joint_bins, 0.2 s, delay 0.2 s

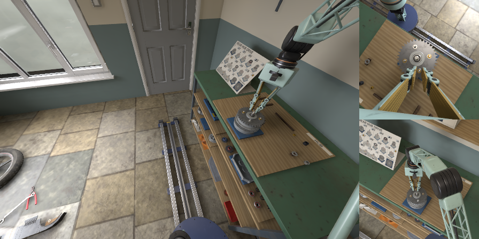R joints -32 38 90 2 62 -152, 684 416 148, -16 -6 -99, -4 100 -5, 19. Torso joints 42. Camera 25 272 647, 38 52 -77, 81 -59 0

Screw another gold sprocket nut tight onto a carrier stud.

128 128 127 129 129 122 16 128
